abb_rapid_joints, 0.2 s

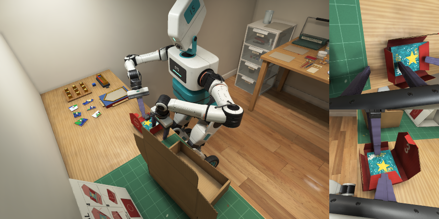R joints 81 28 -76 108 -94 61 -1, 437 80 893, 12 64 -76, 98 -18 0, 0. L joints 110 66 -103 117 -73 78 -119, 408 232 880, 5 -25 -97, 19 -95 25, 90. Torso joints 251. Base. Camera 670 909 1683, -31 -68 -66, -88 46 -7
T_ROB_R: MoveAbsJ [80.5,28.1,-76.4,108.3,-94.4,60.7,-1.1], vmax, fine, tool0;
T_ROB_R: g_MoveTo 0.0;
T_ROB_L: MoveAbsJ [110.2,65.7,-103.3,117.0,-73.4,77.8,-118.8], vmax, fine, tool0;
T_ROB_L: g_MoveTo 90.2;
Set_torso [251.4];
Set_base [0.0,0.0,0.0];

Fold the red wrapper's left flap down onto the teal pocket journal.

T_ROB_R: MoveAbsJ [80.3,28.3,-76.7,108.3,-94.5,60.8,-1.2], vmax, fine, tool0;
T_ROB_L: MoveAbsJ [110.0,67.4,-100.8,116.2,-69.1,75.7,-121.1], vmax, fine, tool0;
Set_base [-0.1,0.0,0.0];
